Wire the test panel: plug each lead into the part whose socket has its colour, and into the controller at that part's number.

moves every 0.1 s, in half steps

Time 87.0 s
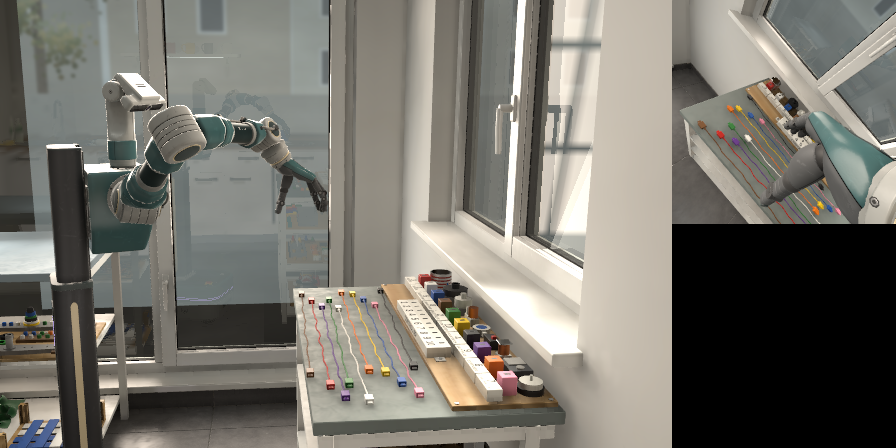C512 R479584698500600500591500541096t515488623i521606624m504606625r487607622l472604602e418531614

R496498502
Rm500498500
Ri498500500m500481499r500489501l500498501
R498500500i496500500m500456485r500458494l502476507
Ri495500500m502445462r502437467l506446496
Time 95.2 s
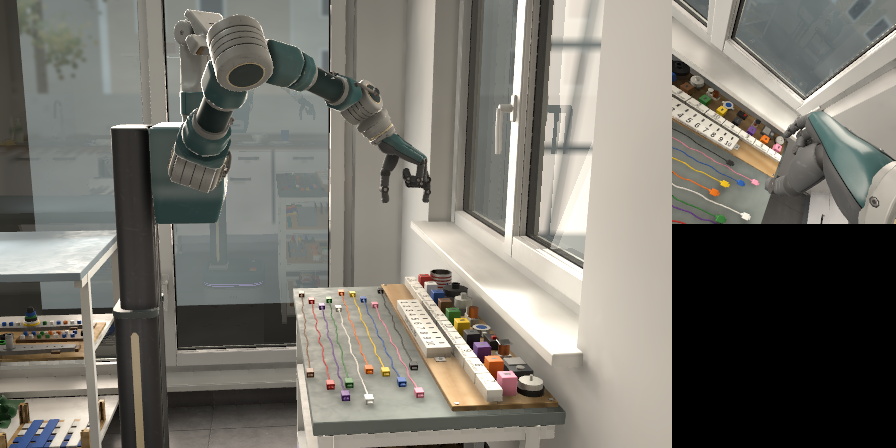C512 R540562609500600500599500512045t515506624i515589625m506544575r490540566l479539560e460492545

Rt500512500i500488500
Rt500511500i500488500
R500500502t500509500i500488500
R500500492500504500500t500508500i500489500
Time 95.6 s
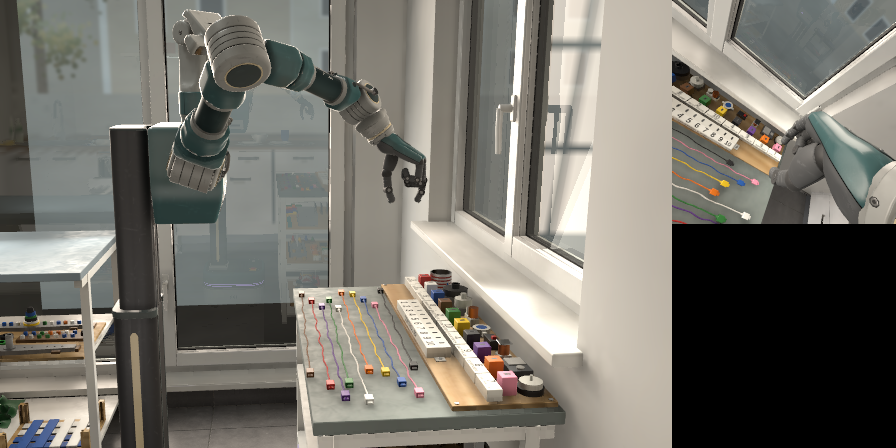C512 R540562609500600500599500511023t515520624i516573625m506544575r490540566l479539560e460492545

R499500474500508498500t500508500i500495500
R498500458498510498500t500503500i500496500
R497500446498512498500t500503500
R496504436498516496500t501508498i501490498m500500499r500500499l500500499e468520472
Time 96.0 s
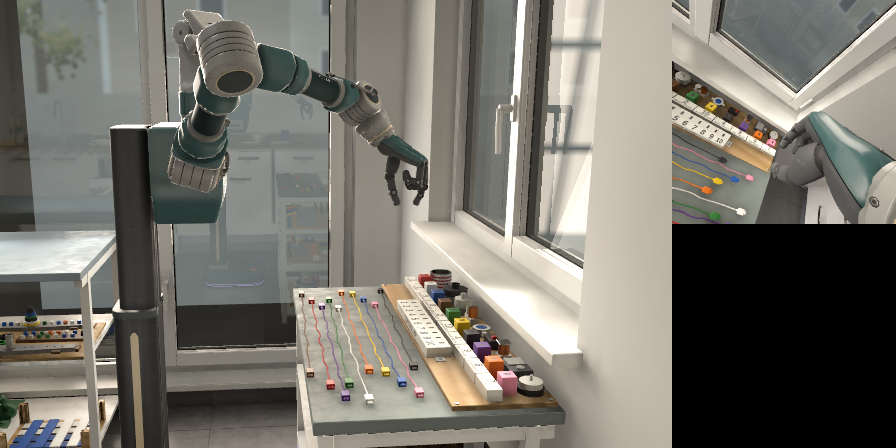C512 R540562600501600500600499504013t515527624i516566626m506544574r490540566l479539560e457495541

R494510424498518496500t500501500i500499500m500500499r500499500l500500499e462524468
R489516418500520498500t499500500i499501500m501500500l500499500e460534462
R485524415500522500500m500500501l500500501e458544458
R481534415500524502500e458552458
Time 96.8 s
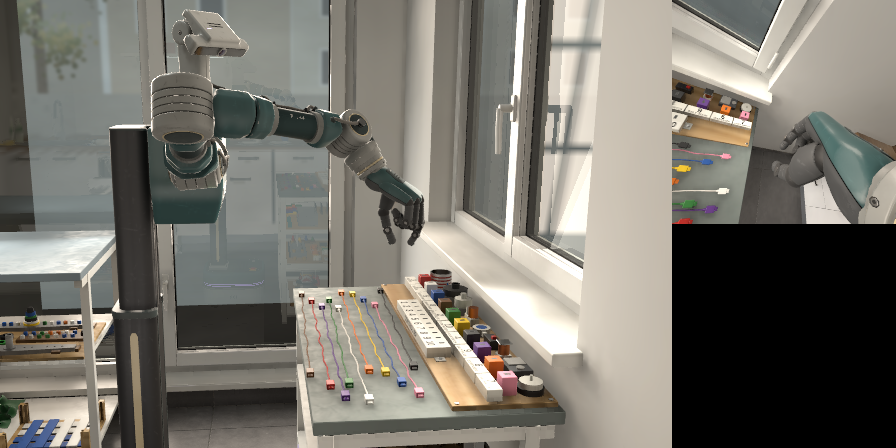C512 R534575567501600502597500475010t515529624i515565625m506544575r490540566l479539560e440516525

R477580477504512508500e490590472
R480582499504506508500e501592480
R485584521504502508500e513594487
R490580539504498508500e526590493
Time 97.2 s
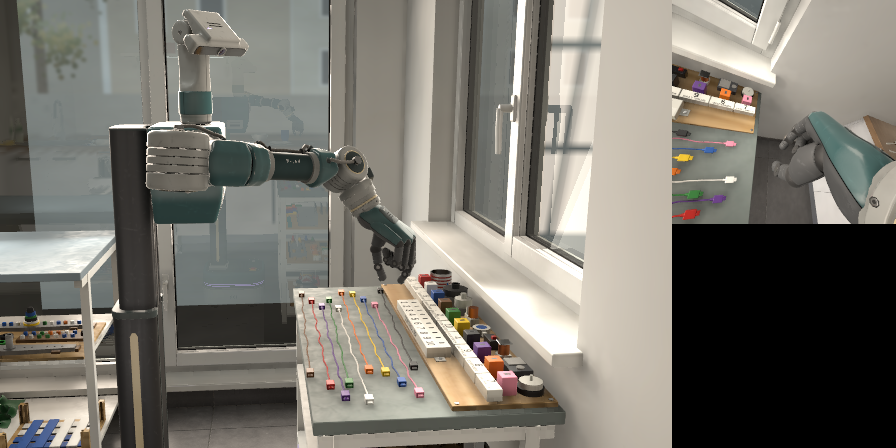C512 R530592562496600506594506468010t515529624i515565625m506544575r490540566l479539560e440536520

R493576556502494508500e534584502
R498568570500490506500e546576507
R500560580498486504500e553566515
R505548586496482502500e561552521
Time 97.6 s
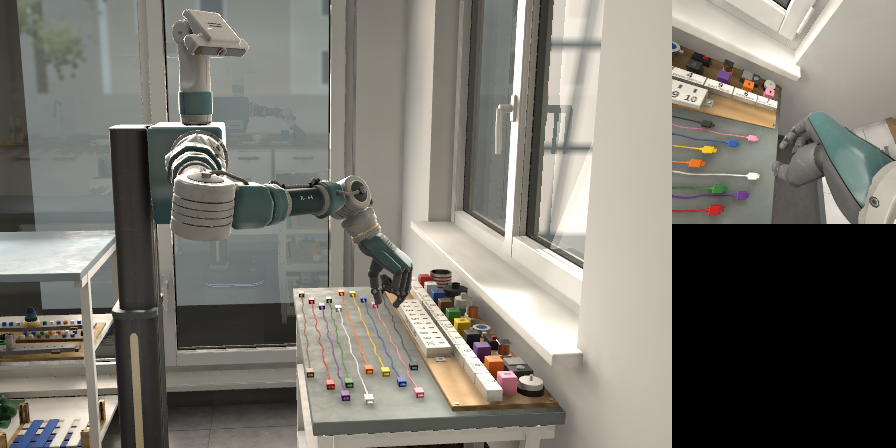C512 R529610576490599507596512474010t515529624i515565625m506544575r490540566l479539560e450554522

R503540588492480500500e563546525
R503528586490478497500e564536529
R503522584490478497500e564526531
R502514578490480495500e562516533
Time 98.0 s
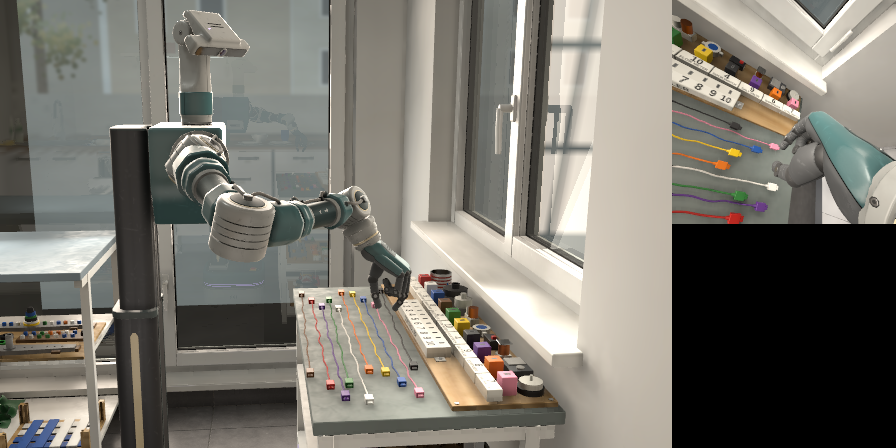C512 R530618594490599500599510488010t515529624i515565625m506544575r490540566l479539560e465562529

R502508572488480493500e558508531
R502504564488480493500e554502531
R501500554488482493500e548498529
R500498544490486493500e539494526
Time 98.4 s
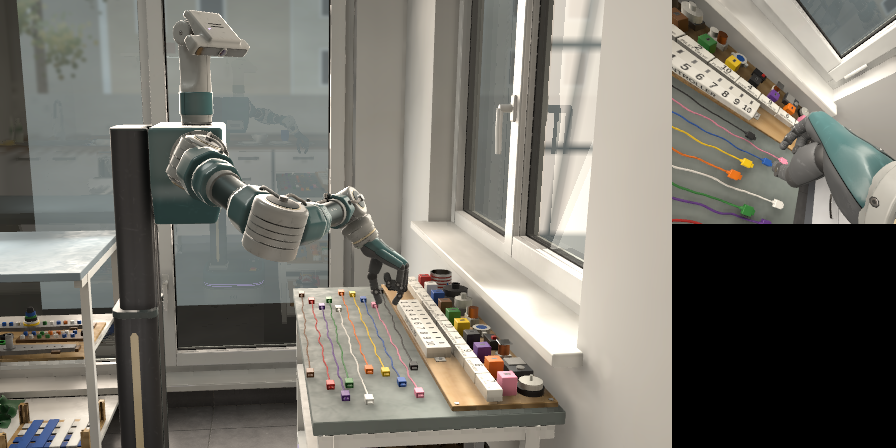C512 R531619607495599490600505502010t515529624i515565625m506544575r490540566l479539560e477563536

R500496538492488492500e533490522
R498496530492490494500e525494517
R499496520494492494500e517494513
R499498514496494496500e510494507
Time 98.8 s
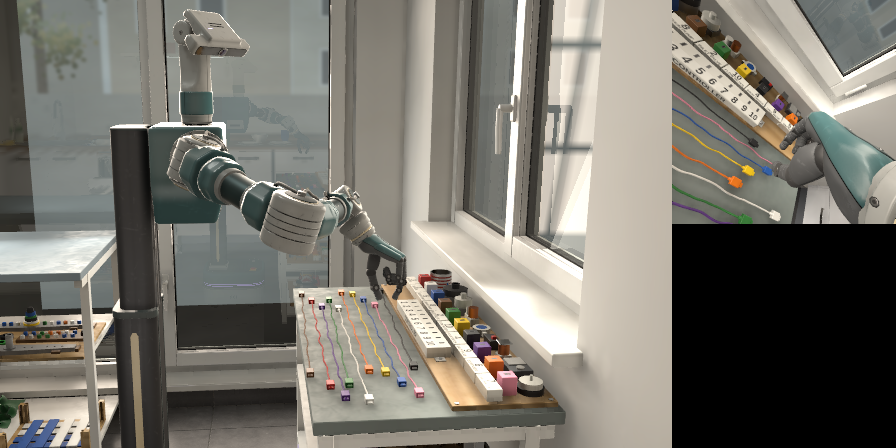C512 R532619614501599484600501509010t515529624i515565625m506544575r490540566l479539560e483562540

hold
hold
hold
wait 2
R496498504
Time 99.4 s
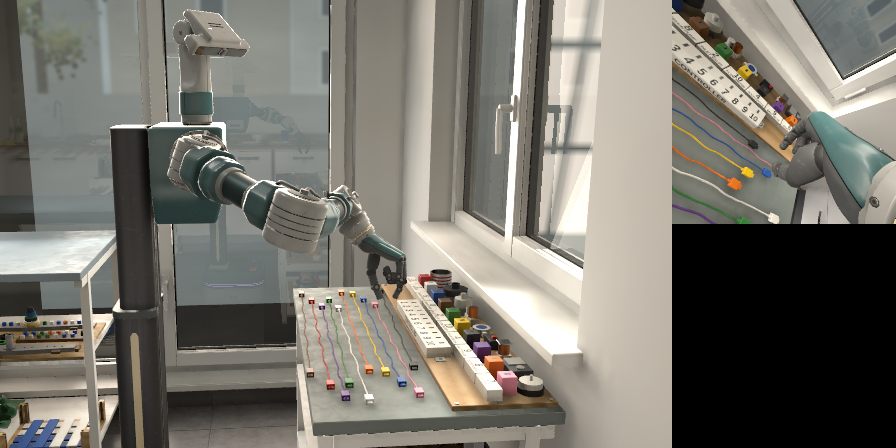C512 R532618614502599483599500510010t515529624i515565625m506544575r490540566l479539560e484561541

R494498504
hold
hold
hold
R516510505498502498500
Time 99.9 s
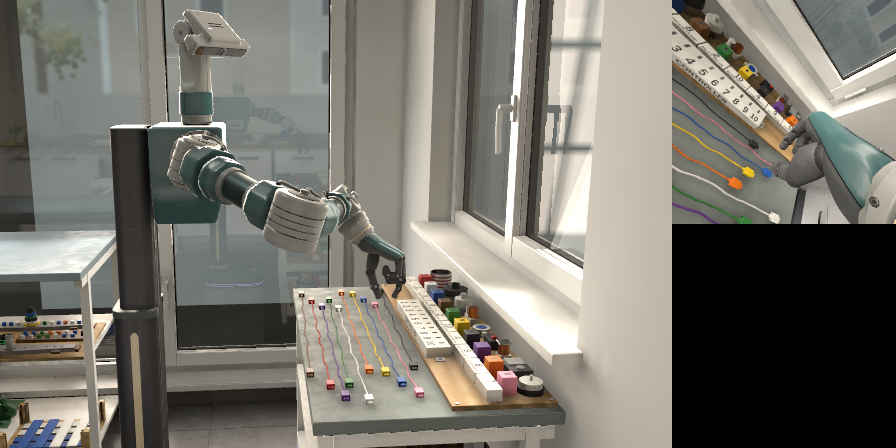C512 R531618615502599483599500511010t515529624i515565625m506544575r490540566l479539560e484562541

R535524510
R545542514498504498500
R549556513498506496500
R543570512498506494500
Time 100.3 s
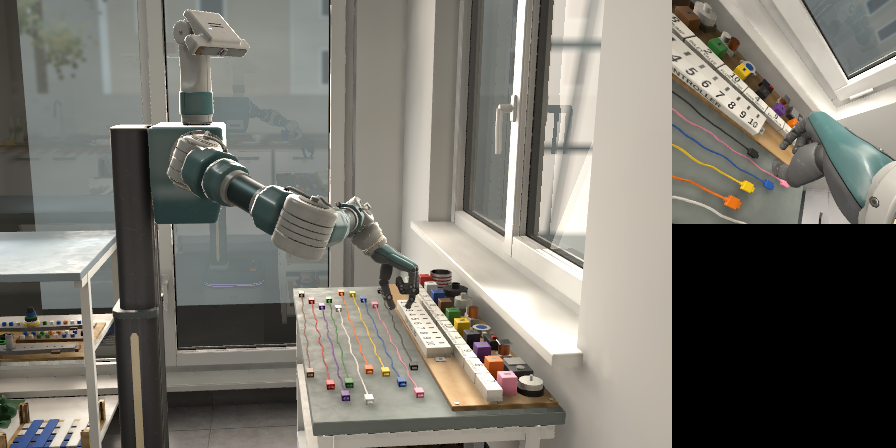C512 R539625616502598481600499508010t515529624i515565625m506544575r490540566l479539560e488566546

R535580510498506494500e514536529
R522582507498506494500e509534526
R512576505498504494500e505534524
R506560504
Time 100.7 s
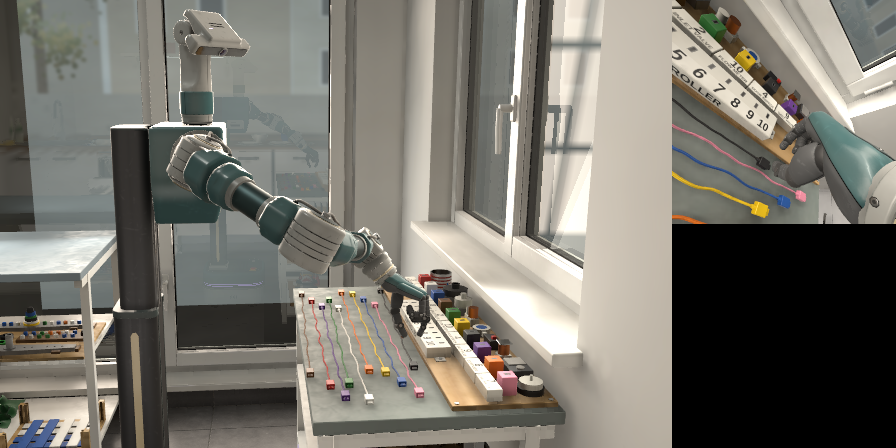C512 R547644617505598479600496504010t515529624i515565625m506544575r490540566l479539560e491574553

R502544502
R498524500
hold
hold
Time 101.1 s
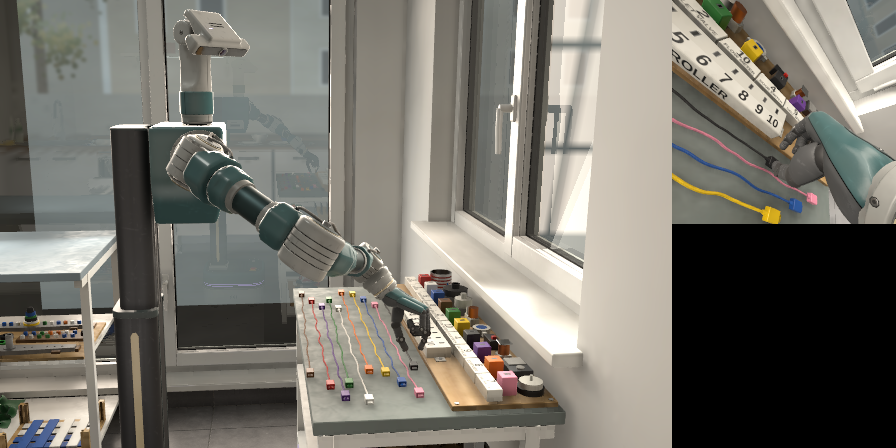C512 R547650617506598479600495504010t515529624i515565625m506544575r490540566l479539560e490577554

hold
R498480506494500500500
R499462516486500499500
R502460540478500499500
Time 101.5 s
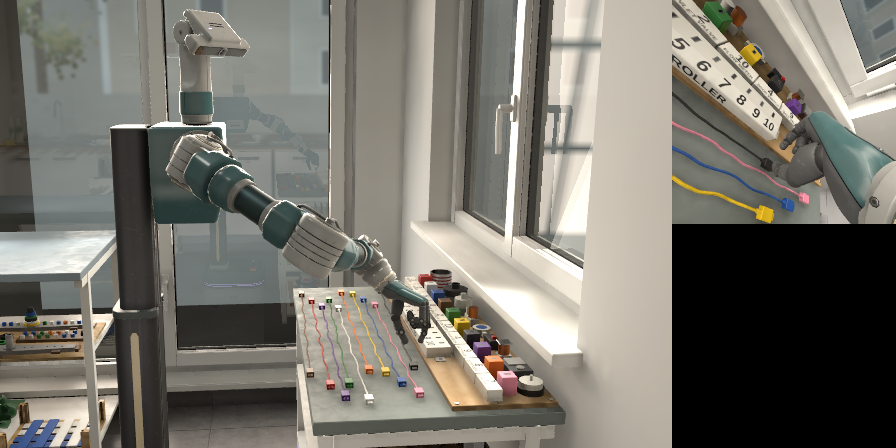C512 R547646619506596473600495504010t515529624i515565625m506544575r490540566l479539560e492576556

R501474560472500500500e550502575
R502498568472500500500e549510591
R501522562474500499500
R500534538482500501500
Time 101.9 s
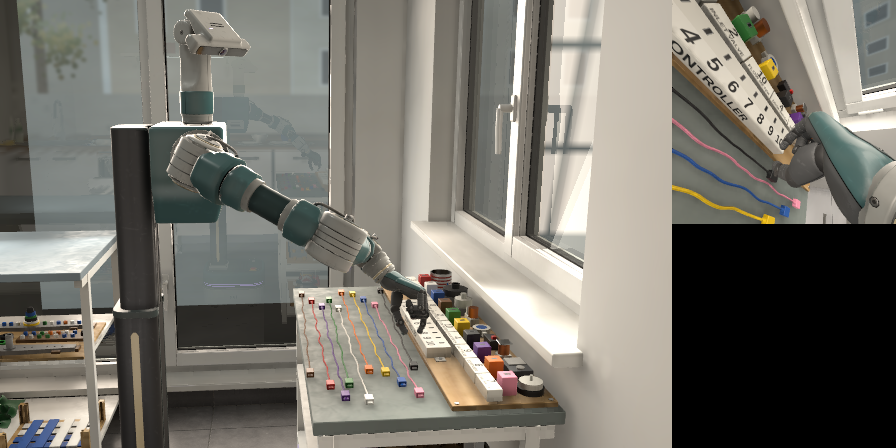C512 R548647632505589455600497505010t515529624i515565625m506544575r490540566l479539560e502578574

R499536516490500501500
R498522502
hold
R498500502
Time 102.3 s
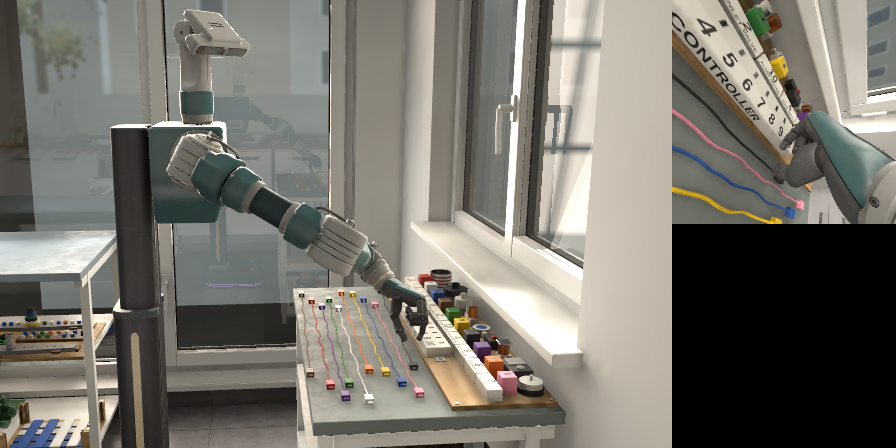C512 R548651632505588453600497505010t515529624i515565625m506544575r490540566l479539560e502581578

hold
hold
hold
R498478496508498500500
R495458486516496501500
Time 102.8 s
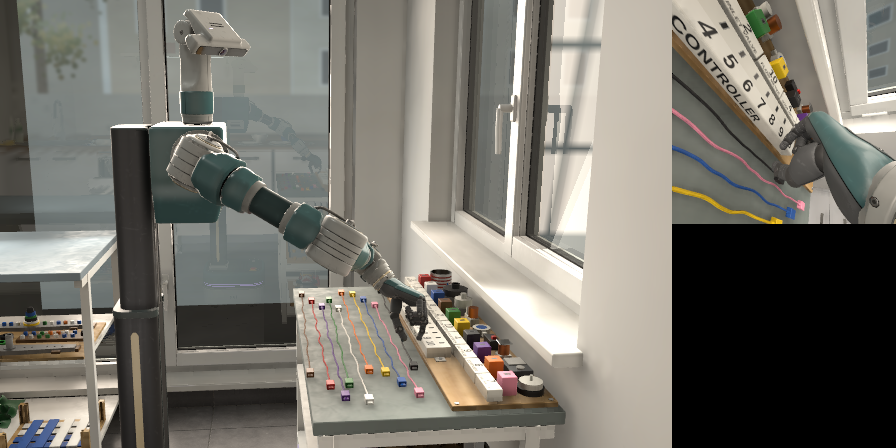C512 R548649632505589455600497505010t515529624i515565625m506544575r490540566l479539560e502581577

R494458464524494501500
R491472444528494500500e463468402
R488496437530492502500
R491518442528492502500
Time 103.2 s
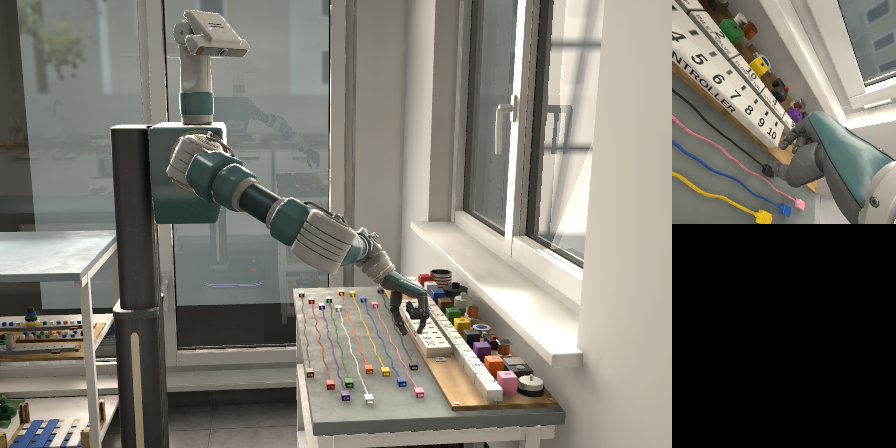C512 R547644622507596473599496510010t515529624i515565625m506544575r490540566l479539560e494575558

R494532462520496501500
R495536484510498499500
R498524498
R500508500500500500500
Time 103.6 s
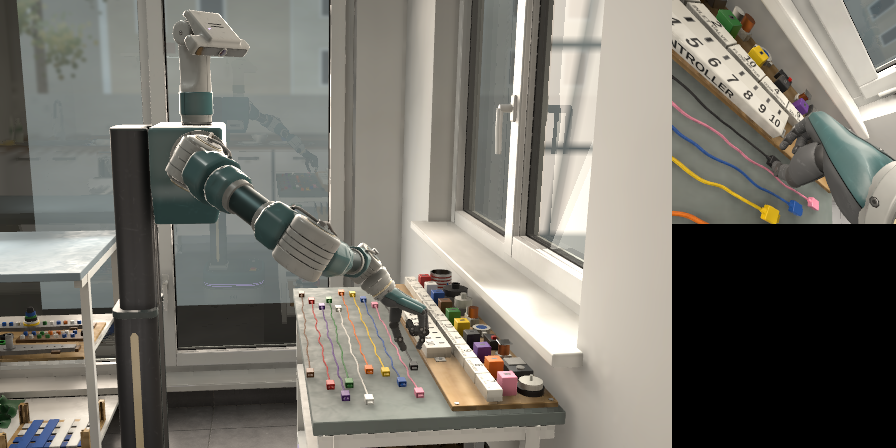C512 R546650617507598482599495511010t515529624i515565625m506544575r490540566l479539560e488576551

R498500502
hold
R496496502
R498480506492502500500
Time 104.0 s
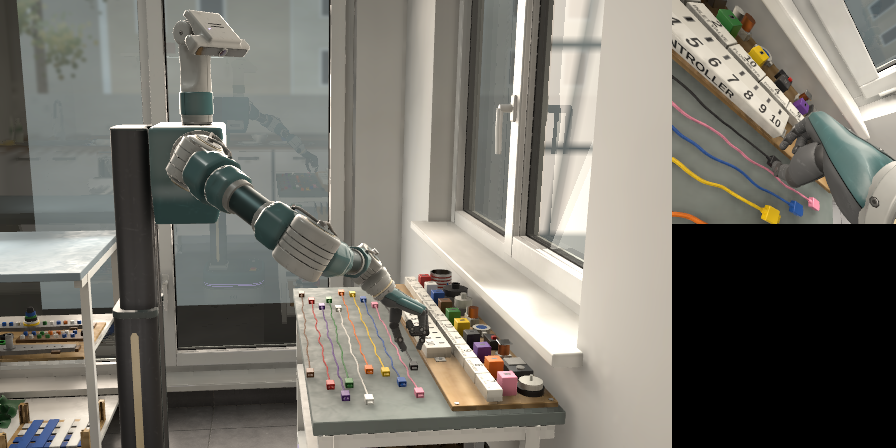C512 R546650617507598482599495511010t515529624i515565625m506544575r490540566l479539560e488576551

R501466514484504499500
R504466534476504497500
R505478548472506498500e552502573
R507500554470506500500
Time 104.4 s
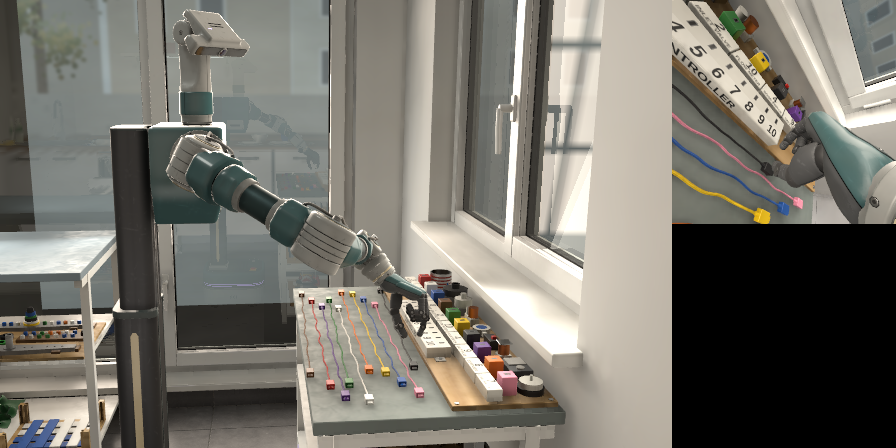C512 R547644624507593465600496508010t515529624i515565625m506544575r490540566l479539560e496576561

R507518550472506500500
R502530532480504499500
R499532514488502499500
R498520504
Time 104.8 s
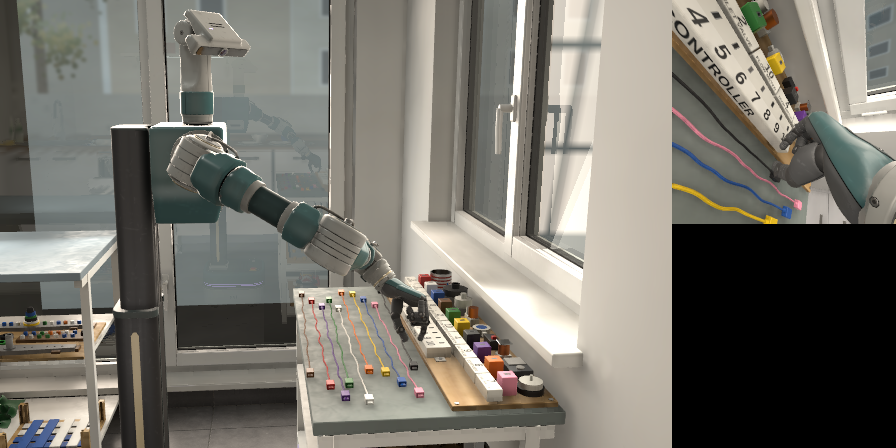C512 R548650629505588453600497506010t515529624i515565625m506544575r490540566l479539560e501580575

R496508502
hold
hold
R498478496508500500500
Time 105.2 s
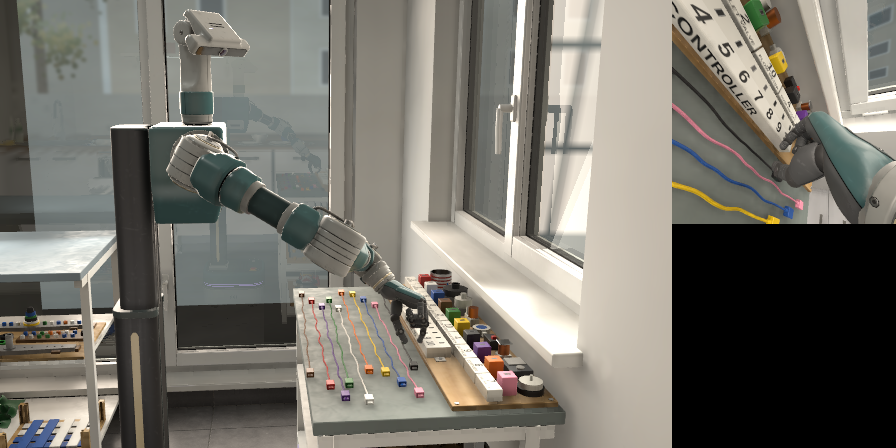C512 R548651629506588453600497506010t515529624i515565625m506544575r490540566l479539560e501581575

R497462488516500499500
R494462470524500501500
R492476456528498502500e465474418
R491496448530498500500e455478416
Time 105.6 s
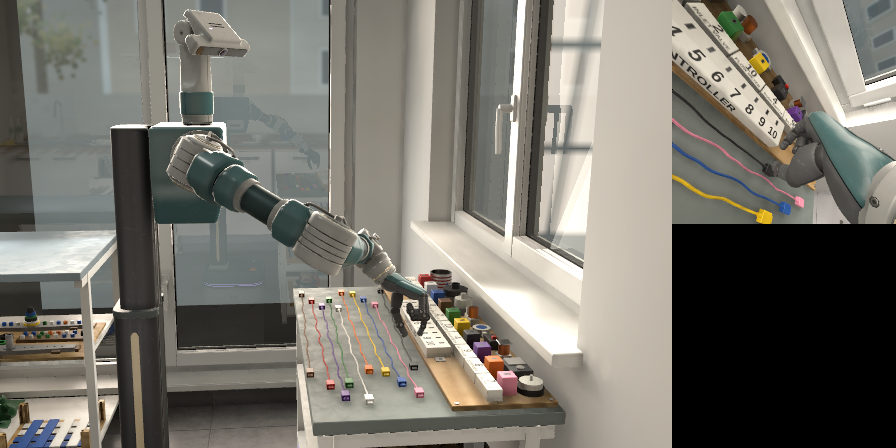C512 R547644623506595470600496506010t515529624i515565625m506544575r490540566l479539560e496577562

R491516452528498500500
R492530470520498501500
R497532488510500501500
R498520500504500500500
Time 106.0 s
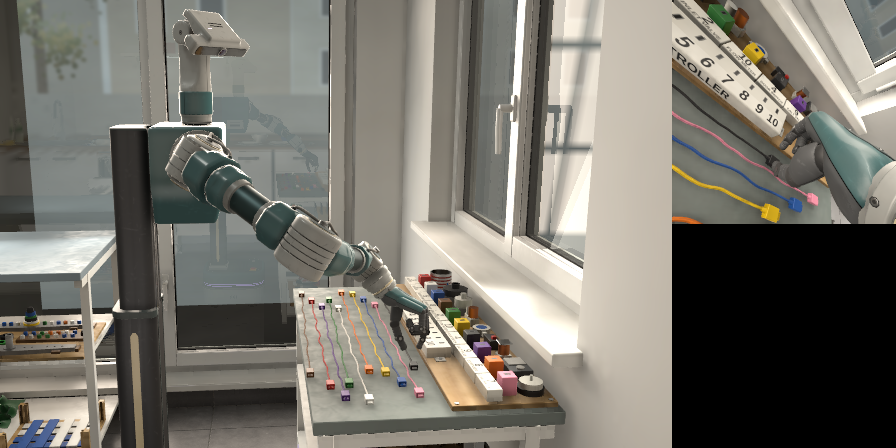C512 R546650617505598482600496506010t515529624i515565625m506544575r490540566l479539560e489576552

hold
hold
R498500500
R498496502
R498480506492502500500
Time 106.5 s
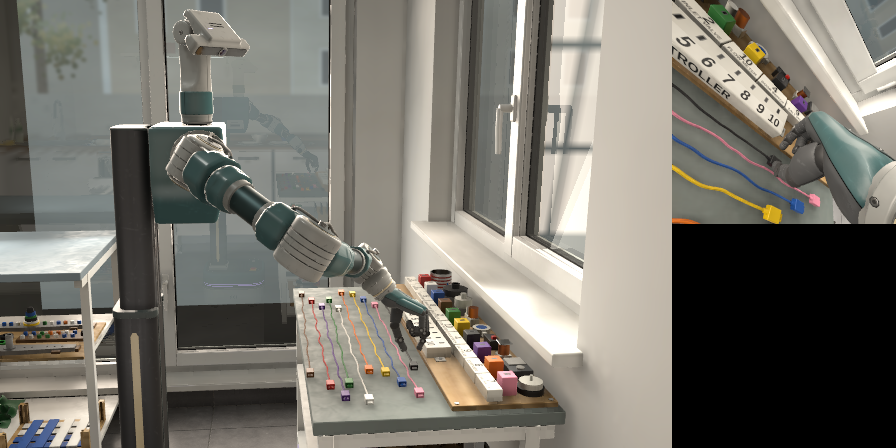C512 R546650617506598483600495507010t515529624i515565625m506544575r490540566l479539560e489577552

R499462516484502499500
R502462540476504499500
R505474558472504500500e557502581
R506500568470504500500
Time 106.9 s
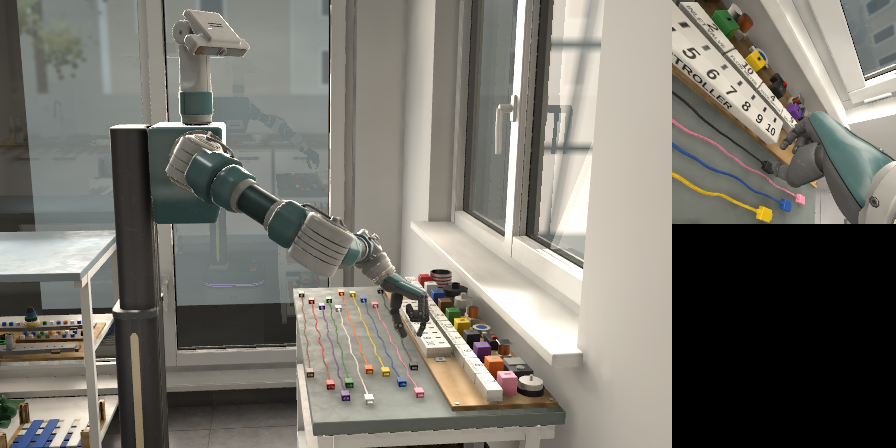C512 R547644624505595468600496505010t515529624i515565625m506544575r490540566l479539560e497576562

R505520562470504500500
R502534540478504499500
R499536518488502499500
R496524504
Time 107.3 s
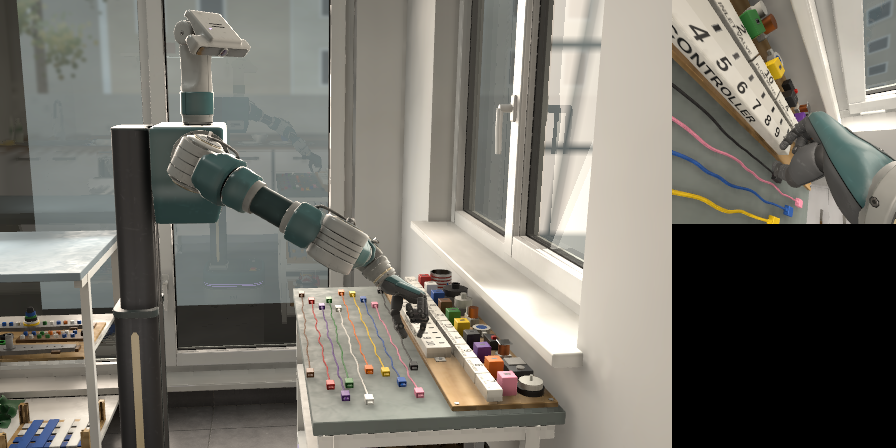C512 R548650633504588453600497503010t515529624i515565625m506544575r490540566l479539560e502581578

hold
hold
hold
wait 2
R498478496500492500500
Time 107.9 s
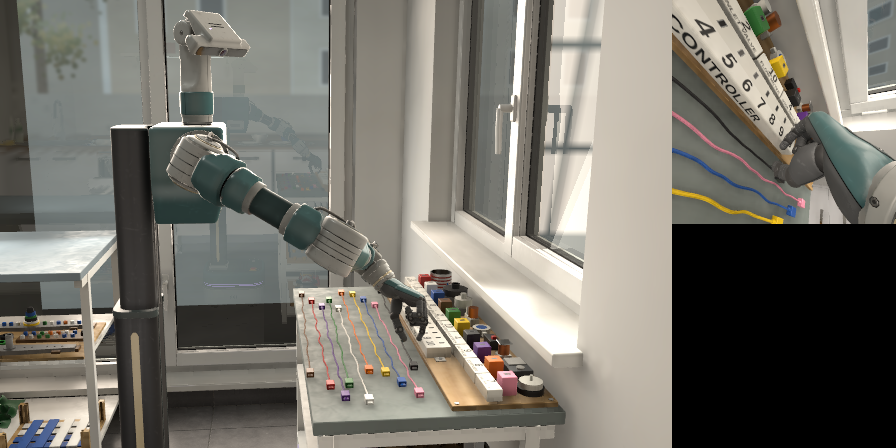C512 R548651632504588453600497503010t515529624i515565625m506544575r490540566l479539560e502582578

R493460488500484500500
R488460469500476500500
R483474451500472500500e478462421
R481498441500470500500e470466420
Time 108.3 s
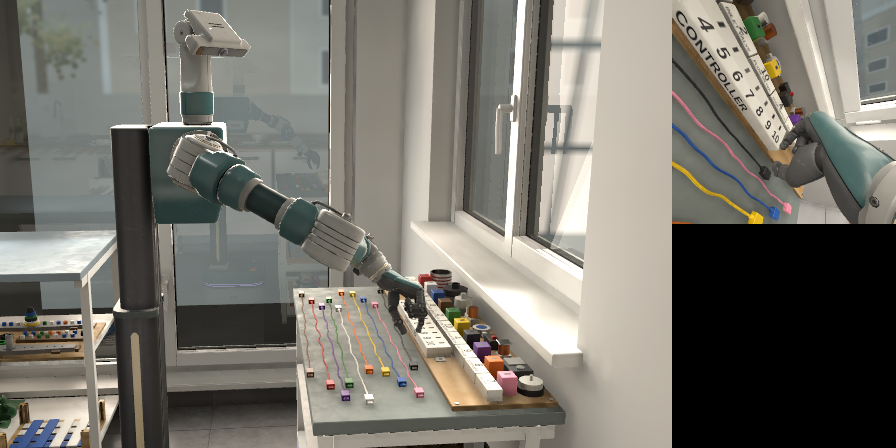C512 R546644626512588454598497519010t515529624i515565625m506544575r490540566l479539560e500576567

R481520445500472500500
R488534465500480500500
R493536486500488500500
R498524500
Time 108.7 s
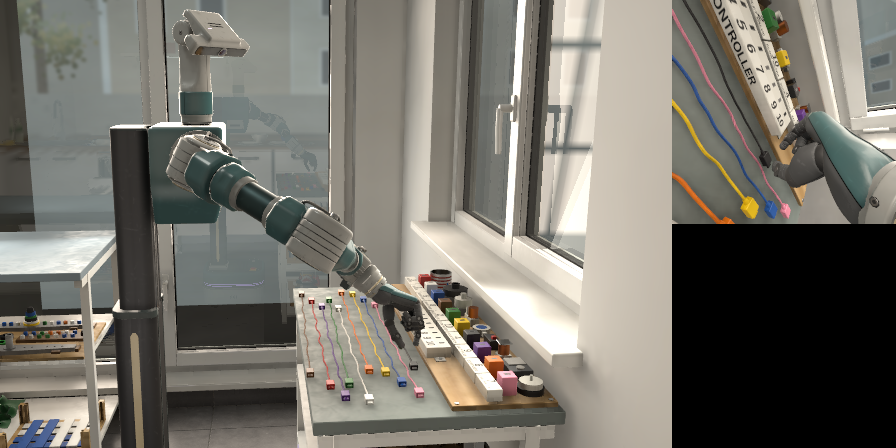C512 R544649618519588457594497534010t515529624i515565625m506544575r490540566l479539560e494574557

hold
hold
R498498500
hold
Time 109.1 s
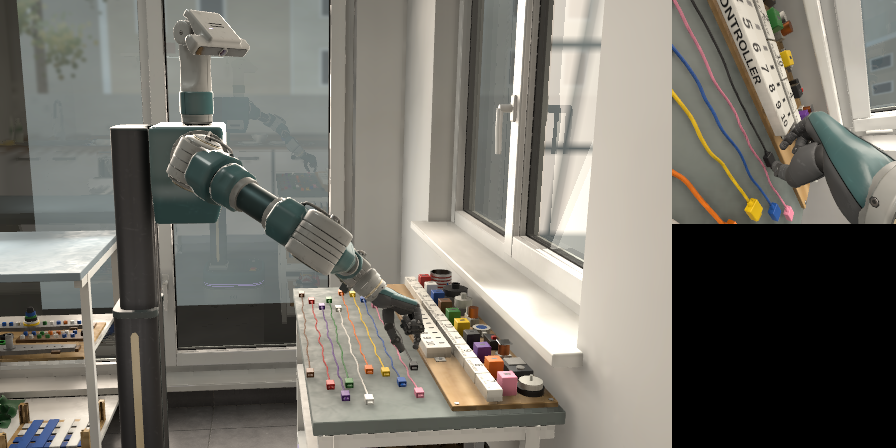C512 R544651618519588457594497535010t515529624i515565625m506544575r490540566l479539560e494575557

hold
R506502494510510501500
R511508487520518503500
R511512485524522505500
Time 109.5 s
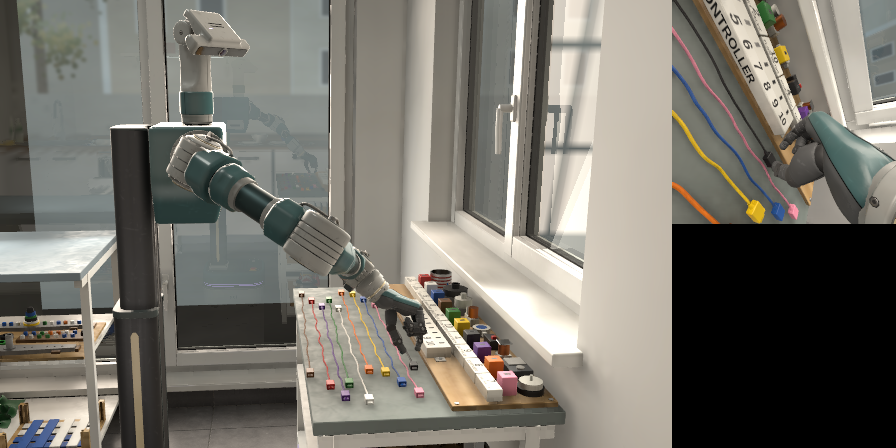C512 R545651617516590460595496530010t515529624i515565625m506544575r490540566l479539560e492575555

R505514490524522505500
R504516494522522505500
R502520496520522505500
R502524498514514501500
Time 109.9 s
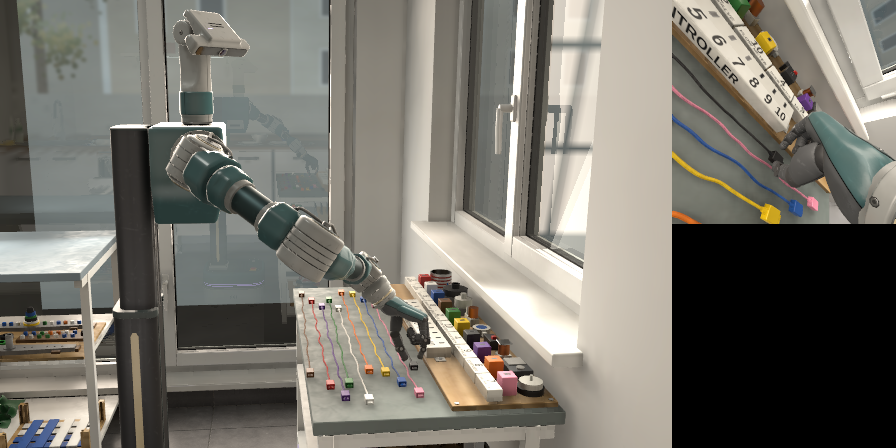C512 R546656615507597476599496511010t515529624i515565625m506544575r490540566l479539560e490577553

R500524498508506500500e498506500
R496516500
hold
Rt501504500i500496500
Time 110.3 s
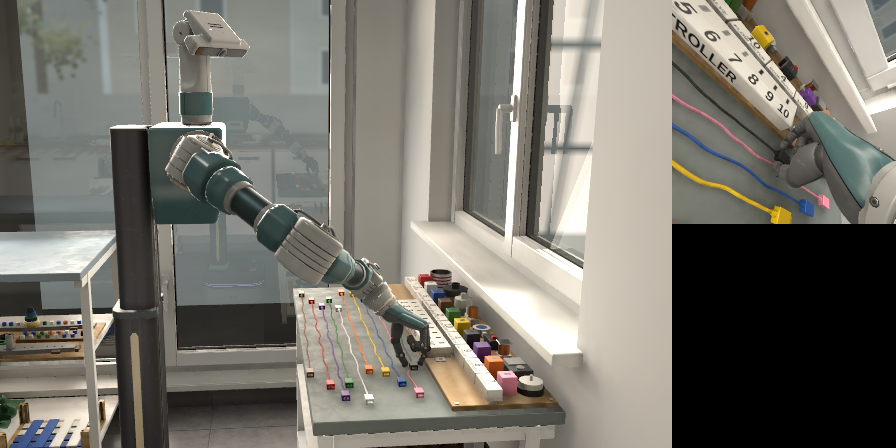C512 R547659615506598479600495508010t514529624i515565625m506544575r490540566l479539560e489578553

hold
Ri500496500
Rt501504500i500495500
Rt501505500
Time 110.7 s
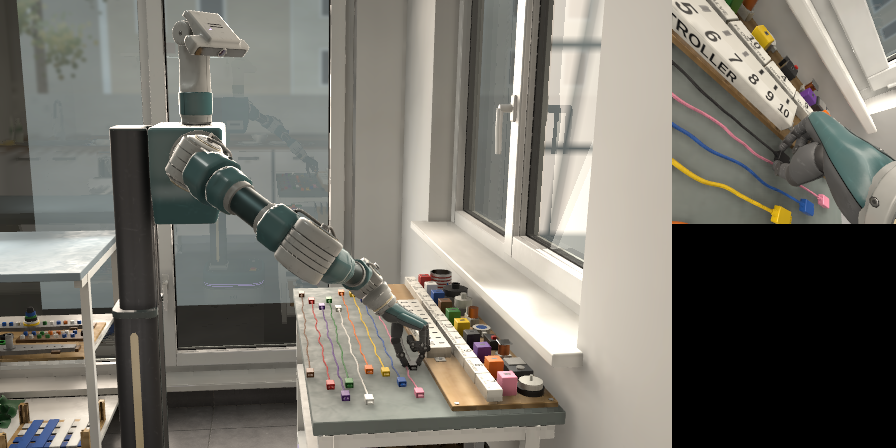C512 R546659615506598479600495508007t514530624i515561626m506544575r490540566l479539560e489578553

Rt501502499i500498499
R498504500t502509498i502492498m500500498r500500498l500500498
Rt502514496i502487496m500500497r500500497l501500497
Rt502516496i502486496m500500497
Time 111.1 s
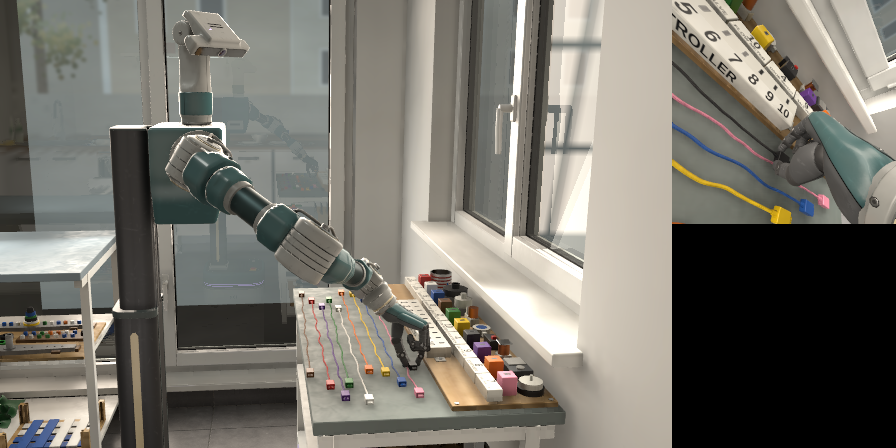C512 R547659615506598479600496508005t514531624i516558626m506544573r490540565l479539558e490578553

Ri502487495m500500497r500500497l501501497
Rm500500497r500500497
Rm500500497l500500498
Rm500500497r500500497l500500498
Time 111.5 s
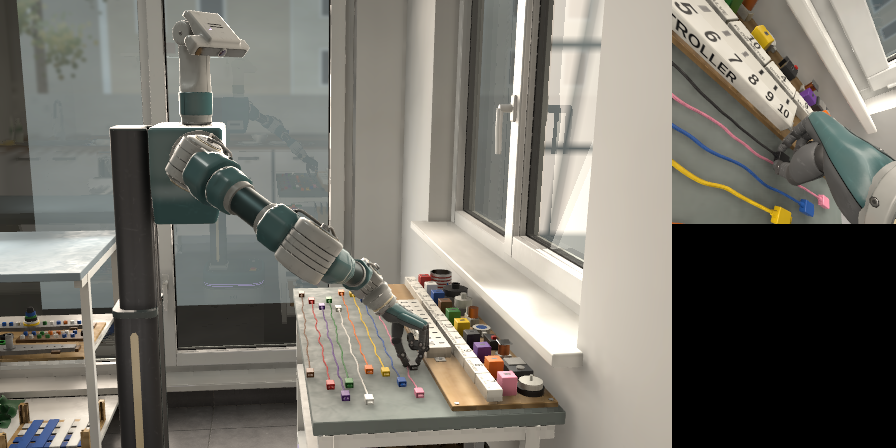C512 R547659615506598480600495508005t513531624i516558625m506544569r490540561l479540555e490578553

R498490500t503521493i503482493m500500497l500500498
R498468500t503523492i503480491m500500497r500500497l500501498
R500438502506500500500t503520494i502482493m500500497l500501498
R504414504516502501500t503513496i502488496m500500497r499501498l500501498
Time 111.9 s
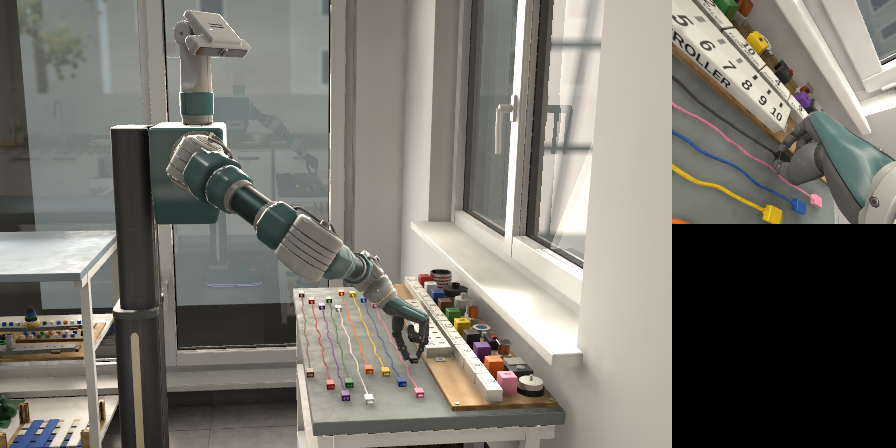C512 R547655615506598480600496508004t513532624i516558625m506544566r491540558l479540553e489575551

R512406507526500503500t503511497i502491497m500500497
R521410513532500502500i502490497m500501498l500501499e486454467
R531422520534500502500r500501499
R544436528536500504500
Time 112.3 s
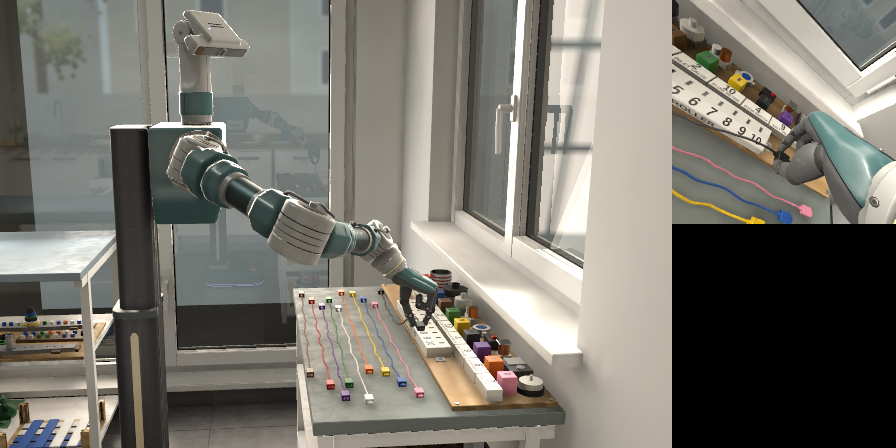C512 R552634618505600503600495506005t514532624i516559626m506545563r490541557l478542551e486567545

R552454533536500504500
R558468537536500502500r500502499
R560480541536500502500
R564490541536502502500t501512497i501488496
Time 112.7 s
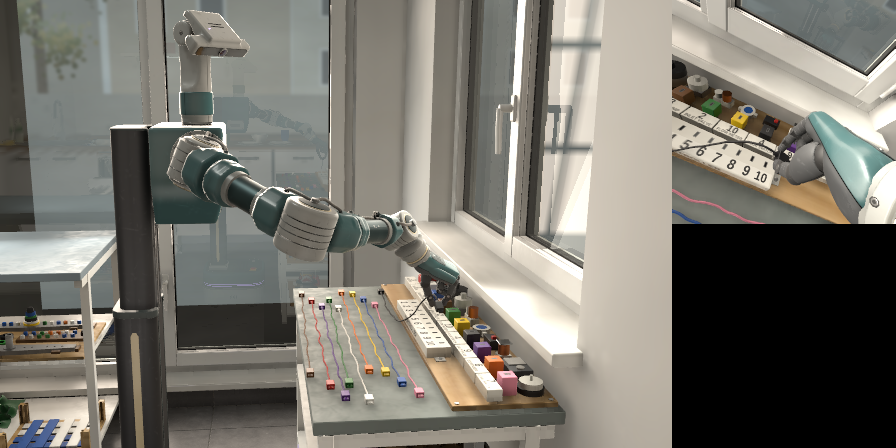C512 R564626626502595530600496505005t514532624i516559626m506545563r490543556l478542551e489566547

R569500544536502502500t502514496i502486495e528514537
R573512548536500502500t502517495i502484494e533516546
R567530546530500500500t503519494i503482493
R554552539520502501500t503521493i503480492
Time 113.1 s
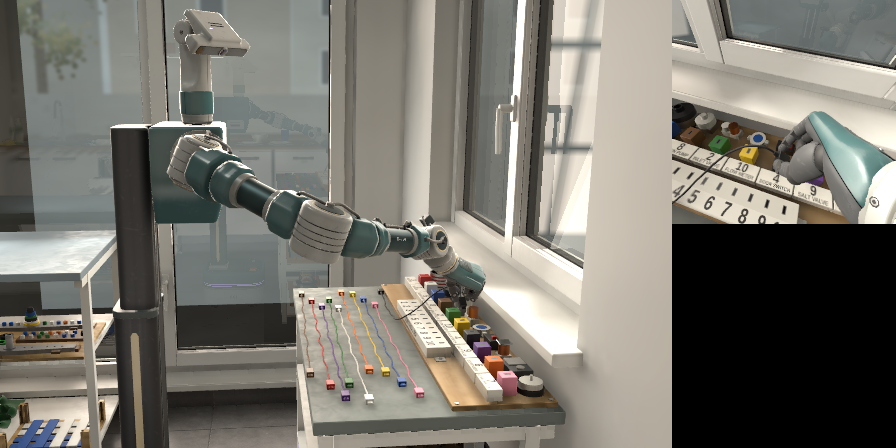C512 R580628637501585553600497504005t513532624i516559626m506545563r490543556l478542551e495570556

R535562526510502499500t503522492i504478491
R517558513504500500500
R502542506
R496518502t504519494i503481492
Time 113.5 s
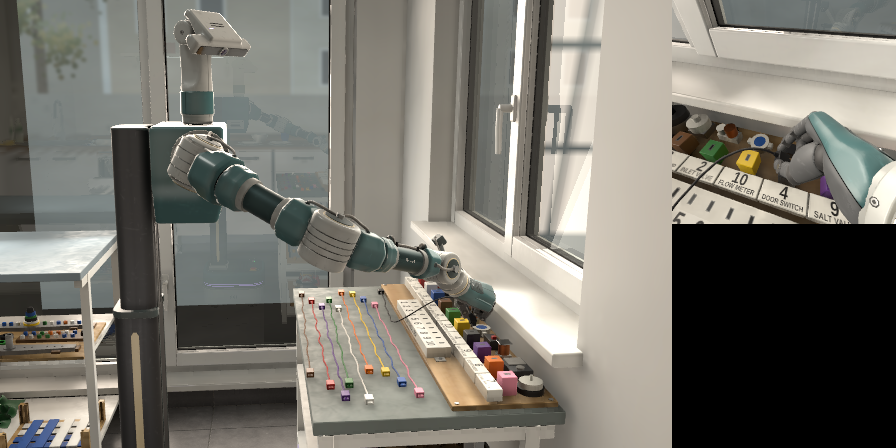C512 R585640640501582557600497503004t512533624i517558626m506545563r490543556l478542551e498576564

Rt504512497i501487496
Rt504510497i499489496
R496500502
Rt504511497i500489496
